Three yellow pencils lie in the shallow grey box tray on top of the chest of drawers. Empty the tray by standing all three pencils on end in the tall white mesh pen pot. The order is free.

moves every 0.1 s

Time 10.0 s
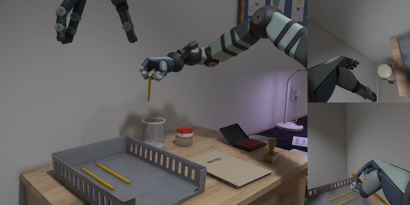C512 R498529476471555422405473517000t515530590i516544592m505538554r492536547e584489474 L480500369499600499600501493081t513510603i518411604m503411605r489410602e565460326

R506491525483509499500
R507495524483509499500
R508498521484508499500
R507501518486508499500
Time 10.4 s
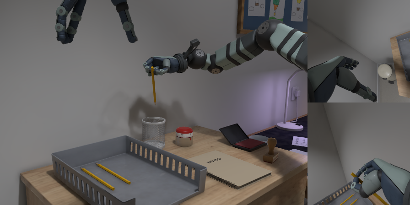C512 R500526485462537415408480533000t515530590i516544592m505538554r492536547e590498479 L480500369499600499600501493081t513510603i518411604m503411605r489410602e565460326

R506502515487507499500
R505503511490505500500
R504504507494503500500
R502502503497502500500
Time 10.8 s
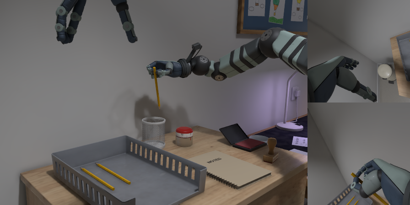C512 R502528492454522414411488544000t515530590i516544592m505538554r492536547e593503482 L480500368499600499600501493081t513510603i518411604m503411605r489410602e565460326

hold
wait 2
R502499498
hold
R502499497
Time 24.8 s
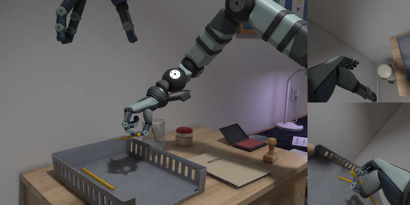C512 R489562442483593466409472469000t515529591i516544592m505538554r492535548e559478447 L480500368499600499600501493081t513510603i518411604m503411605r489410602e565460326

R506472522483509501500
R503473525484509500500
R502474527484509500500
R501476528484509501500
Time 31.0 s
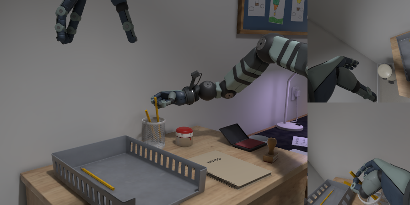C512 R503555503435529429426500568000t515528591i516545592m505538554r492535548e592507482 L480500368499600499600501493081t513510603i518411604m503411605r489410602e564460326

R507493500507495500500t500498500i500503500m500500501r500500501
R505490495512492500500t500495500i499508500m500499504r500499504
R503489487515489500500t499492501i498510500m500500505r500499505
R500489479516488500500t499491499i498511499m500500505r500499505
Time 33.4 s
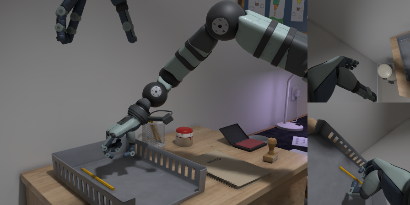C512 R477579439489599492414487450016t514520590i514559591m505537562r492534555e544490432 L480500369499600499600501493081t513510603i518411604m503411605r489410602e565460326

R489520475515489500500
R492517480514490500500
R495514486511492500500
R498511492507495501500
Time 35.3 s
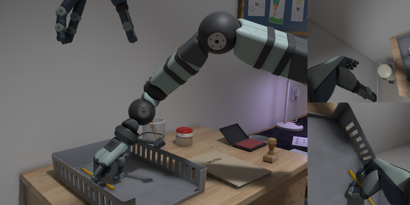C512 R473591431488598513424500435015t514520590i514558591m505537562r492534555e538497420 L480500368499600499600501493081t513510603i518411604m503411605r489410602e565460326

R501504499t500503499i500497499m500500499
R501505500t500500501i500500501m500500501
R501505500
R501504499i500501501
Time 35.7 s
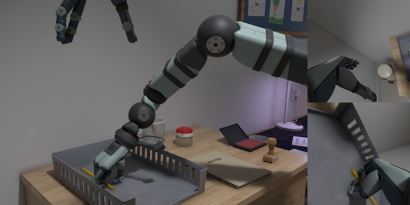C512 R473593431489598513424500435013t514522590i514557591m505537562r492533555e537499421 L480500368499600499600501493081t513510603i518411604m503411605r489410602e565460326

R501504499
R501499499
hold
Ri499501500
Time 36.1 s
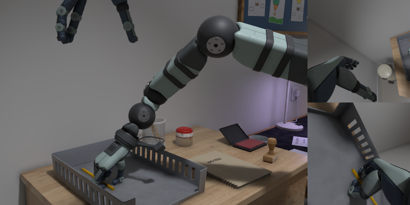C512 R472593431488598513424500435013t514521591i514557591m505537563r492533555e537499421 L480500368499600499600501493081t513510603i518411604m503411605r489410602e565460326

hold
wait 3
Rt500504500i500497501
R501500499t501505500i501495501
hold
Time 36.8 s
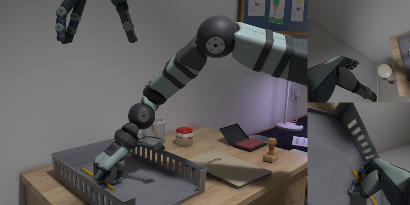C512 R472593431488598513424500435010t514524591i514556592m505537563r492533555e537499421 L480500368499600499600501493081t513510603i518411604m503411605r489410602e565460326

Ri501495500
Ri500495500
Rt500501500i500495500
Rt499502500i500495500
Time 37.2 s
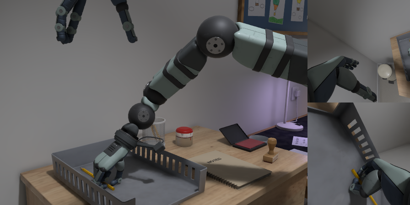C512 R472593431488598513424500435004t515527591i515550591m505537563r492533555e537499421 L480500368499600499600501493081t513510603i518411604m503411605r489410602e565460326

Rt500503500i501495500
Rt500503500i501496500
Rt500504500i500496500
Rt500501499i500499499
Rt500503498i500497498m500500498r500501499
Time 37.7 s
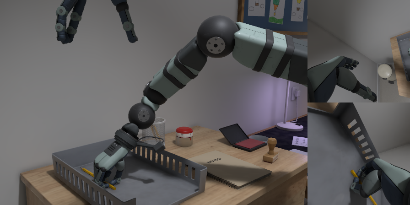C512 R472593431488598513424500435000t514529591i516545592m505537563r492533555e537499421 L480500368499600499600501493081t513510603i518411604m503411605r489410602e565460326

Rt501503498m500500497r500500498
R501499499t501504498i501496498
R502495499i501496499m500500497r500500498
R501489498
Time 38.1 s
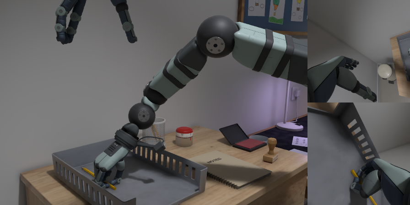C512 R473593431489598513424500435000t515529590i516545591m506537559r492534553e537498421 L480500369499600499600500493081t513510603i518411604m503411605r489410602e565460326

R501483496497502500500
R502479494492504500500t500505498i500495497m500500499r500501498
R507474492488506500500t501506498i501494497m500500498
R512469493485508500500t501504499i501496498m500500497r500500498
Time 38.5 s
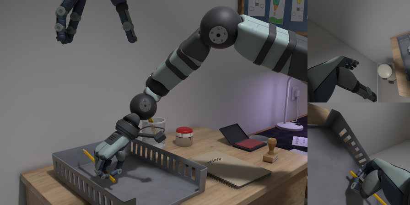C512 R473585429489599504421493440000t514529590i516545592m506537557r492535551e540493423 L480500368499600499600501493081t513510603i518411604m503411605r489410602e565460326

R516467495483509500500r500500498
R519468500483509500500m500500498r500500498
R520468506483509500500t500504498m500501498
R520468513484509500500
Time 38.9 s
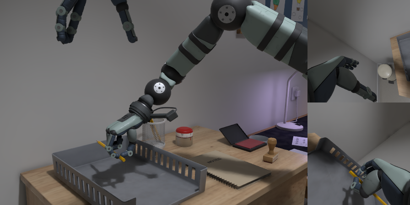C512 R480573428488598483414481452000t515530590i517544592m506537555r492535549e547483430 L480500368499600499600500493081t513510603i518411604m503411605r489410602e565460326

R519468521484508500500r500501499
R517468527483508500500
R515468534483509500500
R513468539484509499500
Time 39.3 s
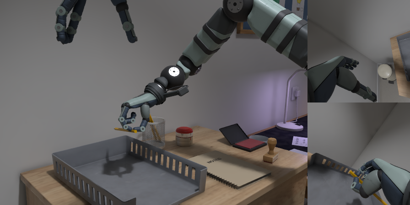C512 R488557439483590459409470473000t515530590i517545592m506538554r492536548e557478444 L480500369499600499600500493081t513510603i518411604m503411605r489410602e565460326

R510468541484508499500
R508469544484508500500
R506471545484508500500
R505471546484508500500
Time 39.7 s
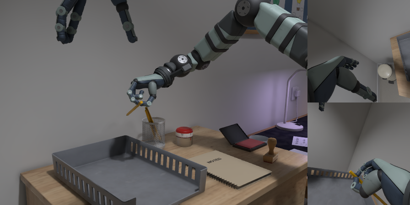C512 R491546455478579443406467490000t515530590i517545592m506538554r492536548e569482460 L480500368499600499600501493081t513510603i518411604m503411605r489410602e565460326

R504472546484509500500e527524535
R504474543484509500500e526528533
R504476540484509500500
R504479536484509500500i500495497
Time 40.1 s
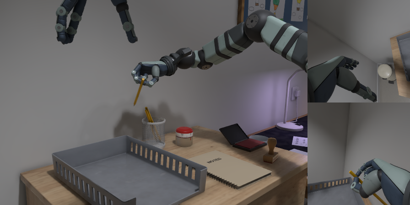C512 R492533477469561428406467513000t515530590i517545592m506538554r492536548e580492473 L480500369499600499600501493081t513510603i518411604m503411605r489410602e565460326

R505483531484509500500
R506486526484509500500
R508489521483509501500
R509492515483509501500
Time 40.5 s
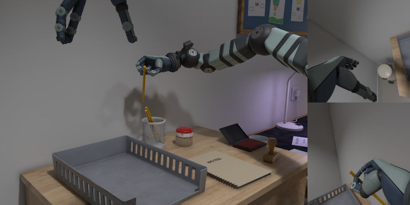C512 R494526489458542420410472533000t515529590i516544592m506538553r492536548e586501479 L480500369499600499600500493081t513510603i518411604m503411605r489410602e564460326

R510496511483509500500
R510500508484509500500
R509503506486508500500e508501502
R507504505488507500500
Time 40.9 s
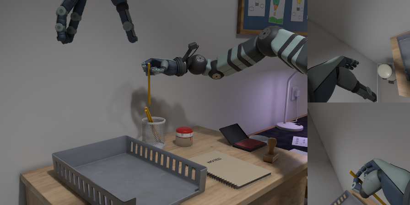C512 R497526494447523418415482550000t515529590i516544592m506538553r492536548e592501481 L480500368499600499600501493081t513510603i518411604m503411605r489410602e564460326

R505504504491505500500
R504505503494503500500
R503502501497502500500
hold
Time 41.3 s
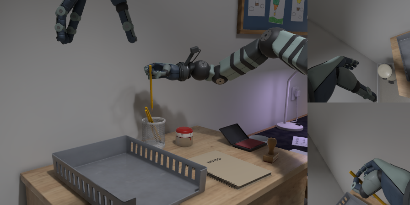C512 R498528496443515419418487556000t515529590i516544592m506538553r492536548e593502482 L480500368499600499600500493081t513510603i518411604m503411605r489410602e564460326

R502498498
hold
hold
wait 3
R502498497
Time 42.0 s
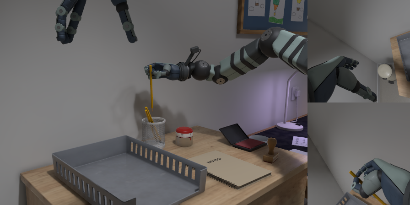C512 R498528496442514420418487556000t515529590i516544592m506538553r492536548e593502482 L480500369499600499600501493081t513510603i518411604m503411605r489410602e564460326

hold
hold
hold
R503499499497500499500
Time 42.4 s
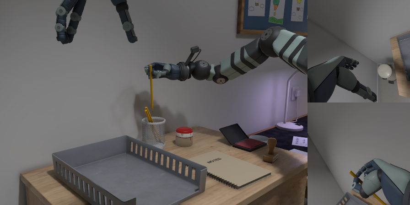C512 R498528495443514419418488556000t515529590i516544592m506538553r492536548e593502481 L480500368499600499600501493081t513510603i518411604m503411605r489410602e564460326

R505499499495501498500t501504499i501495496
R506501501492501497500
R505504502491501497500
R504515505493501497500
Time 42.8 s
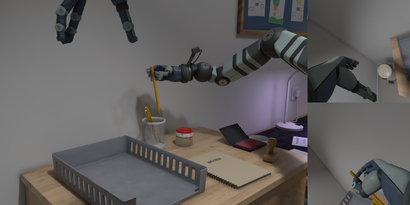C512 R500529497442507419419498558000t515529591i516544591m506538553r492536548e595503482 L480500368499600499600501493081t513510603i518411604m503411605r489410602e564460326

R503525506496501498500
R504531505
R505531504
R505529503
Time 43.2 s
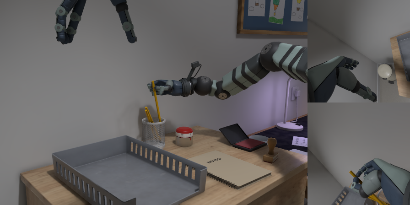C512 R501543499441506419419500559000t515529591i516544591m506538553r492536548e595513484 L480500369499600499600500493081t513510603i518411604m503411605r489410602e564460326

R505527502
R505524502
R505521502
R504516500
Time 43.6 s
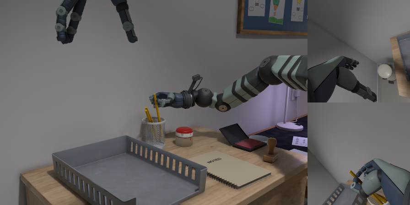C512 R502552501441506419419500559000t515529591i516544591m506538553r492536548e596523485 L480500368499600499600501493081t513510603i518411604m503411605r489410602e564460326

R502511498
R502505498
hold
hold
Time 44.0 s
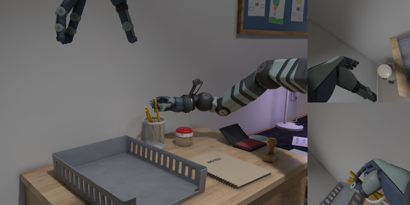C512 R503556502441506419419500559000t515529591i516544591m506538553r492536548e594526484 L480500369499600499600500493081t513510603i518411604m503411605r489410602e564460326

R501497497
Ri501496497
Rt500502500i501498499
R502498498t500499500i499500500
Ri500501500
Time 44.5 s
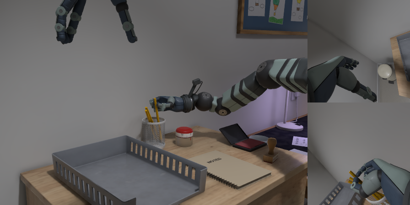C512 R503556502441506419419500559000t515529591i516544591m506538553r492536548e594526484 L480500368499600499600501493081t513510603i518411604m503411605r489410602e564460326

Rt500499500
Rt500499500i500501500
Rt500498500i500502500
Rt500494500i499506500m500500501r500500501
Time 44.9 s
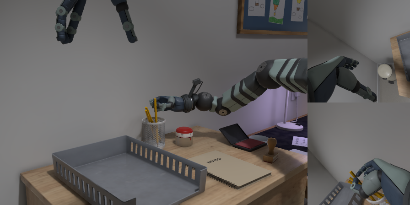C512 R503556502441506419419500559001t515528591i516546591m506538553r492536548e594526484 L480500368499600499600501493081t513510603i518411604m503411605r489410602e564460326

Rt499492501i498511500m500499504r500499504
Rt499491499i498513500m500500505r500499505
Rt498490500i498513500m500500505r500499505
Rt498490500i498512500m500500505r500499504
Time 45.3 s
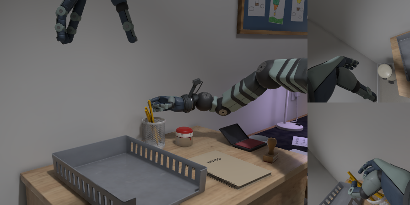C512 R503556502441506419419500559018t514518591i514559591m506537558r492534553e594526484 L480500368499600499600501493081t513510603i518411604m503411605r489410602e564460326

Rt499489503i499511501
Rt499488507i499511505
Rt500491507i500509506m500500501
Rt500495504
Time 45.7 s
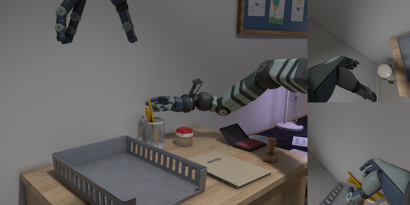C512 R503556502441506419419500559036t513506596i513572595m506537562r492534555e594526484 L480500368499600499600501493081t513510603i518411604m503411605r489410602e564460326

Ri500502502
R502498498
R503498500
R510495503
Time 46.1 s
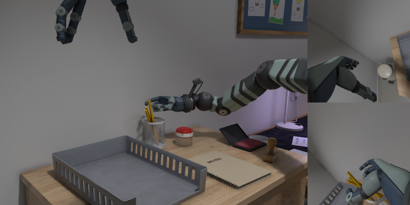C512 R503556502441506419419500559041t513503598i513576598m506537562r492534555e593527484 L480500368499600499600501493081t513510603i518411604m503411605r489410602e564460326

R519491506
R523488507
R521488503
R519490500
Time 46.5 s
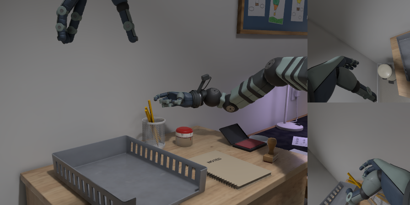C512 R512552506441506419419500559041t513503598i513576598m506537562r492534555e600525485 L480499369499600499600501493081t513510603i518411604m503411605r489410602e564460326

R517490499
R518490500
R519491500
R522490499
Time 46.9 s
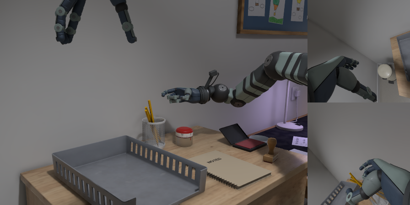C512 R519549506441506420419500559041t513503598i513576598m506537562r492534555e600520485 L480500368499600499600500493081t513510603i518411604m503411605r489410602e564460326

R525489499
R525489500
R521491500
R515494499
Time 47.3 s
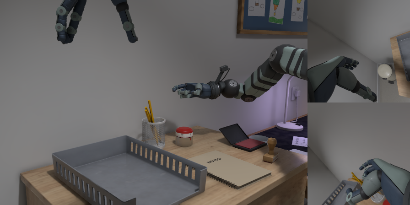C512 R527545507441506419419500559041t513503598i513576598m506537562r492534555e603515485 L480500368499600499600501493081t513510603i518411604m503411605r489410602e564460326

R508497498
hold
hold
hold
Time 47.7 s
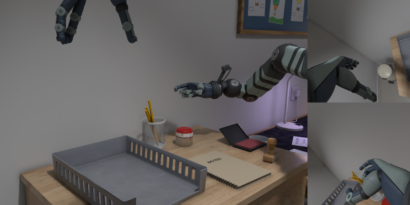C512 R528545507441506419419500559041t513503598i513576598m506537562r492534555e605514485 L480500368499600499600500493081t513510603i518411604m503411605r489410602e564460326

hold
hold
hold
hold
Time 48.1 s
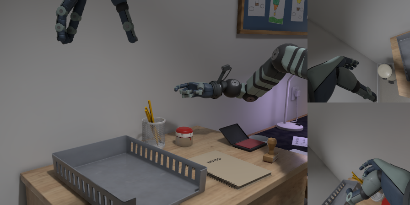C512 R528545507441506419419500559041t513503598i513576598m506537562r492534555e605514485 L480500368499600499600501493081t513510603i518411604m503411605r489410602e564460326

hold
hold
hold
hold
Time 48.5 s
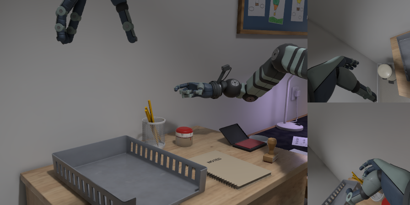C512 R528545507441506419419500559041t513503598i513576598m506537562r492534555e605514485 L480500368499600499600501493081t513510603i518411604m503411605r489410602e564460326

done
